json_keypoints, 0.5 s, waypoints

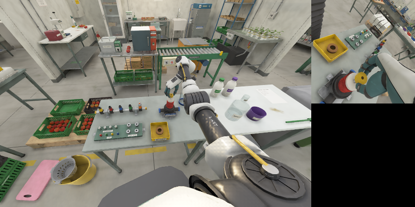R 560 -359 174, 0 0 -100, 2 100 0, 24, tips 15 27 124, 24 66 125, 6 66 125, -10 43 56, -22 42 51. Base. Head -22 46. Camera 67 -35 685, 64 -26 -72, -38 -93 0
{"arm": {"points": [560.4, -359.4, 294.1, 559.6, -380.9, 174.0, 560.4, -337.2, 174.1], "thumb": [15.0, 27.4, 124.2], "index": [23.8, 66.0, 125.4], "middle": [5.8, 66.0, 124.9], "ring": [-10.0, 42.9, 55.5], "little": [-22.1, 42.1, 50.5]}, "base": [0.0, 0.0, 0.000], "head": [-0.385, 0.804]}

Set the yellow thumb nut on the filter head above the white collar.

{"arm": {"points": [559.0, -359.1, 293.8, 558.4, -373.3, 173.8, 558.9, -344.3, 173.9], "thumb": [16.4, 48.1, 118.1], "index": [22.6, 55.0, 122.5], "middle": [5.4, 56.0, 121.3], "ring": [-10.2, 43.2, 55.4], "little": [-21.4, 41.2, 50.9]}, "base": [0.0, 0.2, 0.000]}
